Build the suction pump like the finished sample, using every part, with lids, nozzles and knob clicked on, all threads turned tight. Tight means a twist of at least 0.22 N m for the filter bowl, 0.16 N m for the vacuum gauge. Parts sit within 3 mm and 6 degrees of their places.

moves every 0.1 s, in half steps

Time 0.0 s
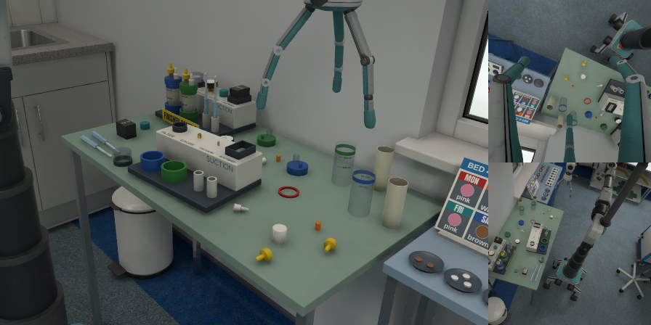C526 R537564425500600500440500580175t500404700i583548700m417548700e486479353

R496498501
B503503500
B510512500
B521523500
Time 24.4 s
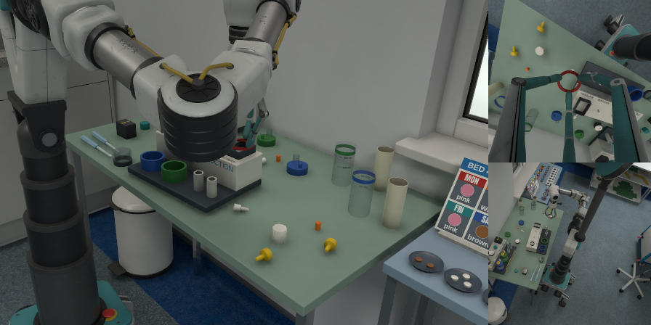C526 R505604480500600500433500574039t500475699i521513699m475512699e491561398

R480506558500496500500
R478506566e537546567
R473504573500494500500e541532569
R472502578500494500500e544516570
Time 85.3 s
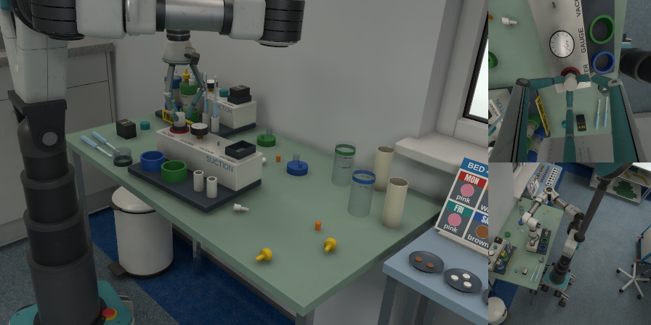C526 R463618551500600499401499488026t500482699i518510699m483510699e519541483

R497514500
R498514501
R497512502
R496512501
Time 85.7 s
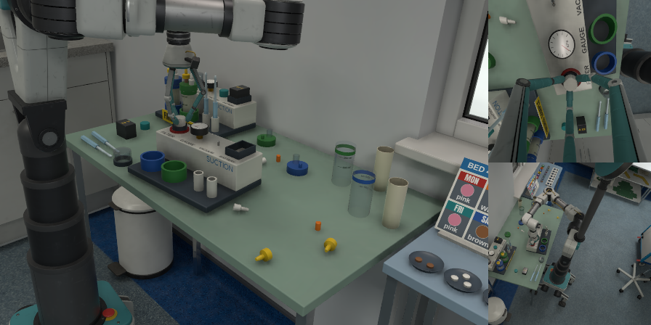C526 R463620551500600499401500488026t500482699i518510699m483510699e519542483

R496508501
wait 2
Rt500505499i493496498m508496498
Rt500502499i498499499m503499499
Rt500499500i501500500m499500500
Rt500499500i501501500m499501500
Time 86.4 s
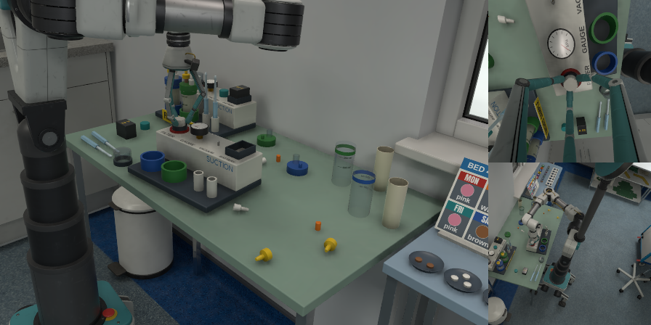C526 R463622551500600499401500488029t500481699i519511699m482511699e519543483

Rt500498500i501501500m498501500
Rt500498500i502501500m498501500
Rt500493500i505503500m495503500
Rt500493500m496502500
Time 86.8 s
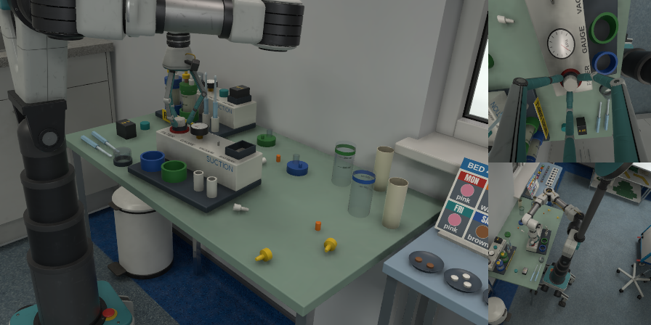C526 R463622551500600499401500488038t500476699i523513699m478513699e519543483

Ri502501500
Rt500498500
Rm499500500
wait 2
R493468507t500497500i503502500m498502500
R484444523500498500500
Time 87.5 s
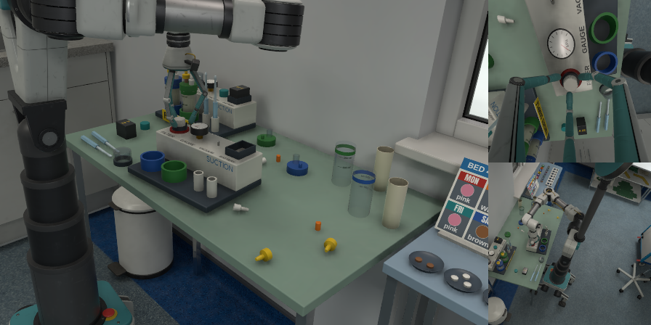C526 R463621551500600499401500488043t500472699i524514699m475514699e519543483

R462446558500490500500
R437472592500480500500e471486605
R420510619500472500500e452504638
R410536633502466499500
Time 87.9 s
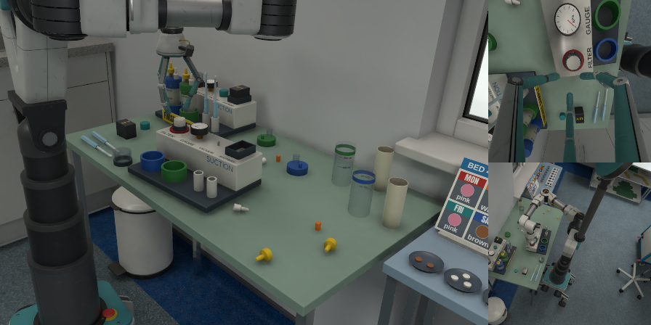C526 R456616562499600499402499480048t500470699i527516699m474515699e515540497

R407552636502462499500
R408558634503460500500
R408560634503460500500
R410562636503462500500
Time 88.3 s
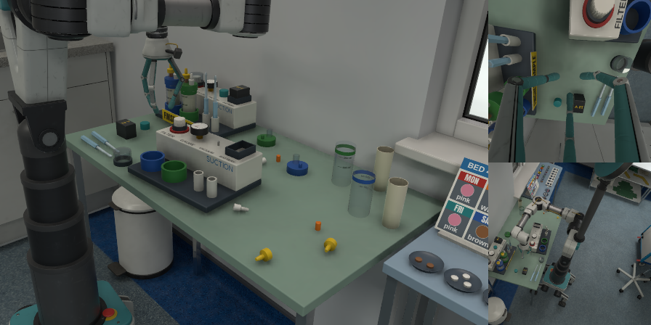C526 R443624583500600499408499460048t500470699i527516699m474516699e503545519

R408562634502464499500
R412562629502466499500
R426562607503472498500
R446558579504480499500
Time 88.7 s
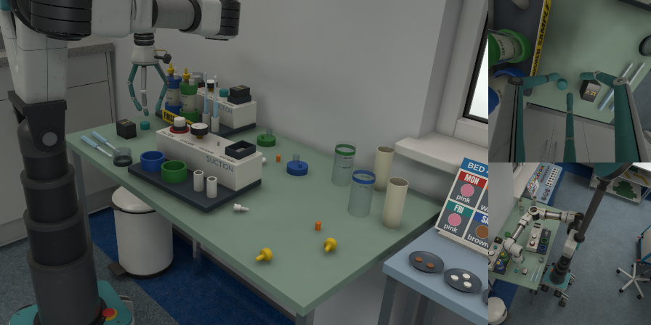C526 R429634603500600499417499444048t500470699i527516699m474516699e486551536

R467546547
R483528524503494500500
hold
hold
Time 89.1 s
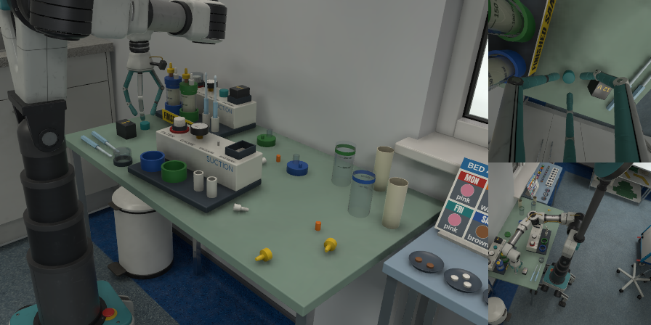C526 R425640609500600500420500440048t500470699i527516699m474516699e480554540

hold
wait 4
R502500499
hold
hold
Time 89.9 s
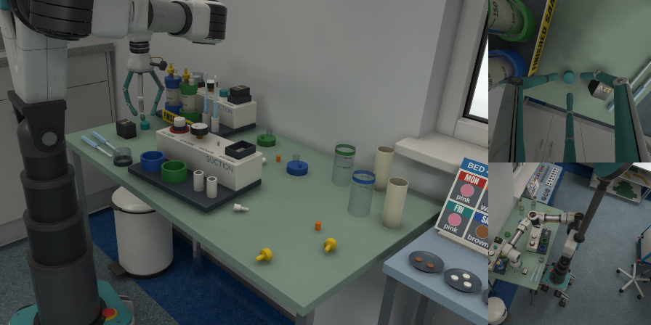C526 R426640609500600500420500440048t500470699i527516699m474516699e480554540

R499498498
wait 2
R497514500500496500500
R498528501500490500500
R498542501500486500500
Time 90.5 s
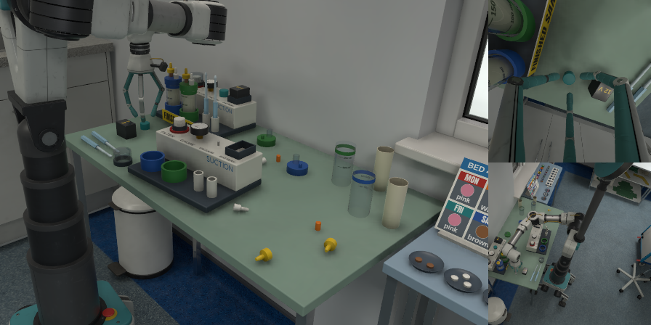C526 R426642609500600500421500438048t500470699i527516699m474516699e480555540

R498544501500484500500
R498532501
R498518501
hold
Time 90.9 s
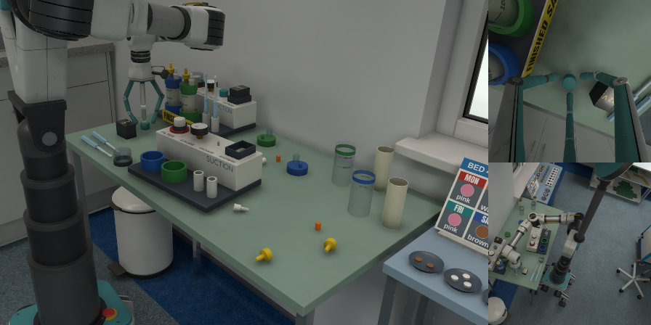C526 R426648610500600500426500433048t500470699i527516699m474516699e479558540

hold
hold
hold
Rt500504500i497498500m504497500
hold
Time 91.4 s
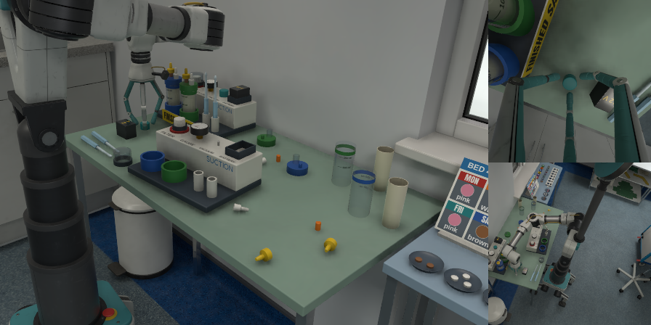C526 R426648610500600500426500433047t500471699i526515699m475515699e479558540

Rt500504500i497498500
Rt500504500i497498500m504498500
Ri497498500m504498500
Rt500504500i497498500
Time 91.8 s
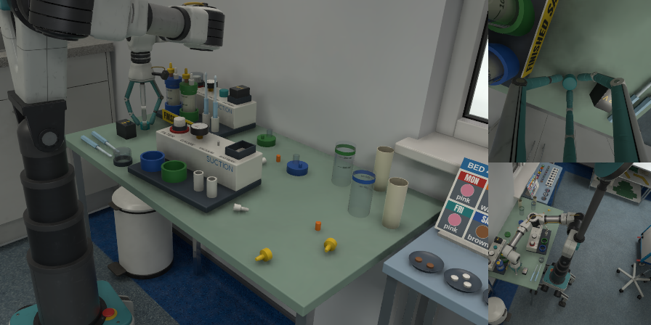C526 R426648610500600500426500433034t500477699i521512699m481511699e479558540

Rt500504501i497498501m504498501
Ri497498501
Rt500504500i496498500m504498500
Rt500501500i495497500m501499500
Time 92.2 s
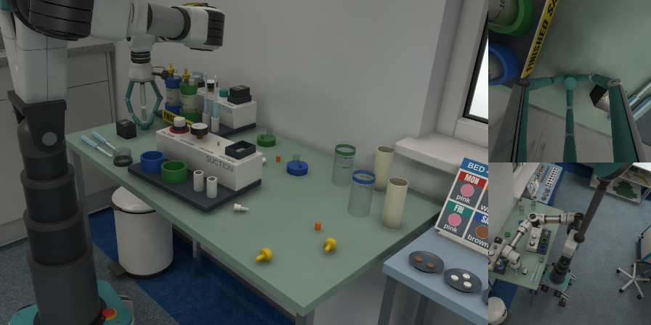C526 R426648610500600500426500433028t500480700i519511700m483510700e479558540

Rt500504499i496498499m505497498
Rt500508497i491495497m511493496
Rt500511496i488493495m514492494
Rt500508497i490494496m511494496
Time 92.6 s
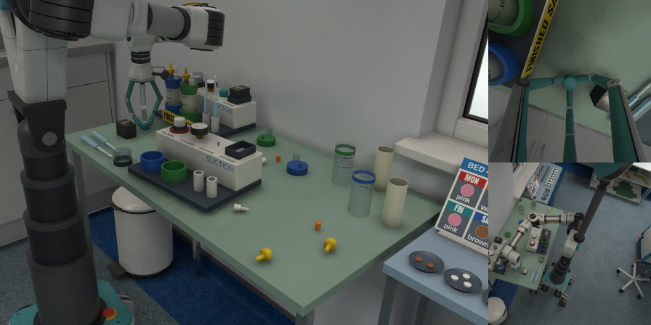C526 R426648610500600500426500433025t500482699i518510700m484510699e479558540

hold
Rt500508498i489494496
Rm511493496
Ri488494496
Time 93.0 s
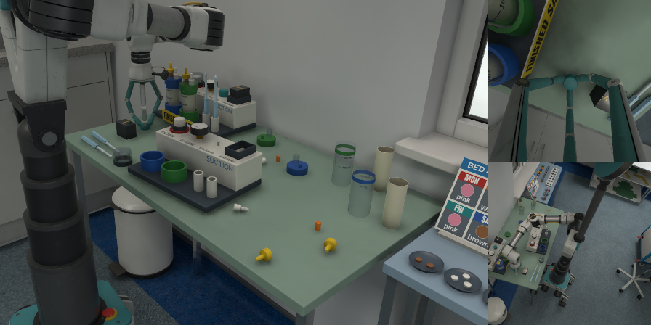C526 R426648610500600500426500433026t500481699i518510699m484510699e479558540

hold
Rt500509498m512493496
Ri488493496
R499478498i487493496
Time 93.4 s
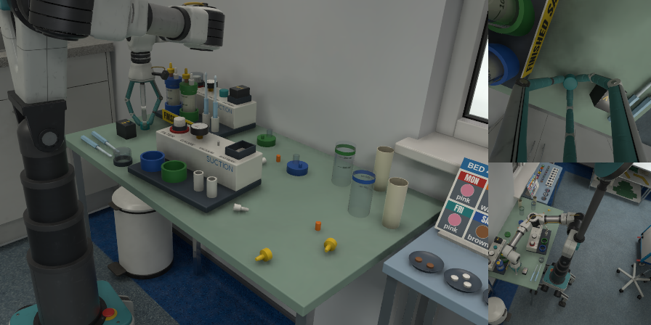C526 R426648610500600500426500433025t500481699i518510699m484510699e479558540

R499444498m513492496
R510404483502498499500t500510497
R530376459500496500500i486492495
R553376426500494500500m514492495
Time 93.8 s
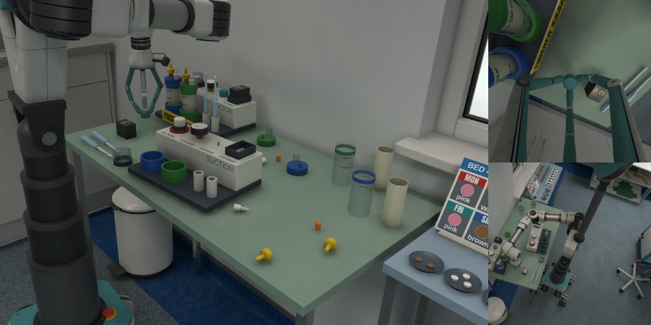C526 R428634607500600500426500432025t500482699i518510699m484509700e483552539

R579396396500490500500
R596420372499488498500t500511497
R605436361497488500500
R609444356497486500500
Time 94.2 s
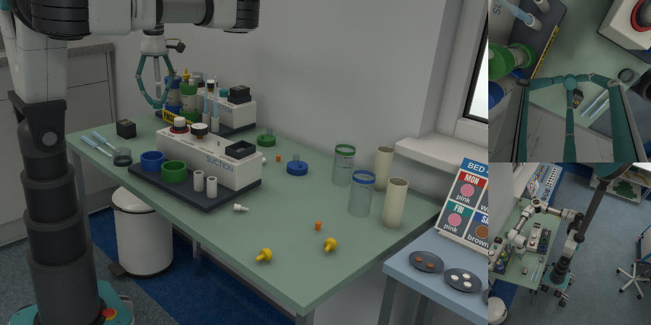C526 R443622588500600501430501428025t500482699i518510699m484510700e500543524

R608448354497486500500
R609448356497486500500
R609448356497486500500
R608448357497486500500
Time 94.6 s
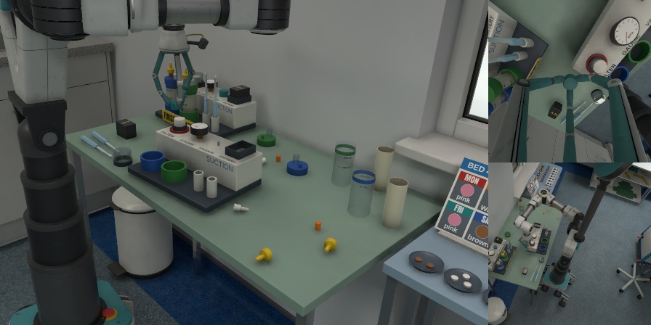C526 R460614566500600501436501423025t500482699i518510699m484510700e514538500

R608448357497486500500
R608448357498486501500e533468306
R608450357498488501500
R605470361499488498500
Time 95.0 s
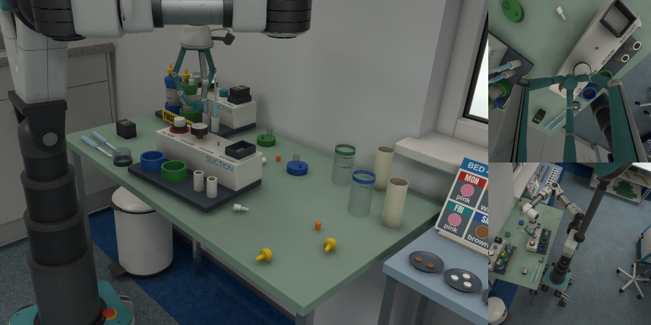C526 R478606544499600501442500419025t500482699i518510699m484510700e521534470

R598508368499490498500
R579546394499492498500
R551576430
R524578464
